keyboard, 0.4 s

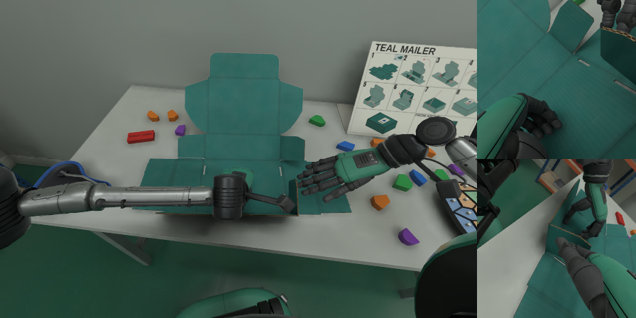R 268 438 253, 6 100 2, -100 5 2, 28, tips 56 104 75, 27 141 100, 3 152 104, -18 144 97, -40 123 86. L 26 491 267, 1 100 2, -19 2 -98, 46, tips 15 -17 124, 21 -77 125, 4 -78 125, -12 -78 121, -27 -79 109. Base. Head -13 44. Camera 509, 2 78 63, 100 -3 0

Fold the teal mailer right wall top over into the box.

R> d27 r3 w12 e1 j1 z2 index 0 1 -1 middle 1 0 0 little 1 1 -1 L> z6
